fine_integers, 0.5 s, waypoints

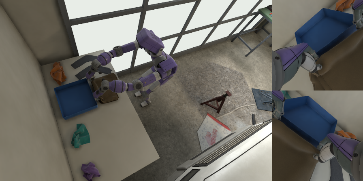R 709 -115 76, -20 -1 -98, 98 3 -20, 4, tips 19 40 123, 20 60 126, 4 59 125, -13 55 121. L 716 89 75, -20 2 -98, -98 7 20, 8, tips 17 -36 124, 21 -59 125, 4 -59 125, -12 -58 122. Base. Camera 873 737 1469, -33 -35 -87, -88 45 15
70899,-11543,7617,-20865,-21474,2172,450,1889,3978,12294,2023,5984,12551,388,5871,12514,-1291,5464,12126,71620,8858,7467,20418,-21964,-2275,842,1682,-3577,12414,2066,-5936,12532,441,-5902,12535,-1219,-5843,12164,0,0,0

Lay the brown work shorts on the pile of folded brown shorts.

71428,-11671,7987,-22451,-23082,-1299,2288,1352,2652,12455,2084,6485,12510,380,6488,12531,-1292,6472,12125,72009,8870,7854,21889,-23488,1235,1975,1454,-2887,12433,2070,-6416,12537,367,-6418,12534,-1219,-6380,12162,-15,-5,0
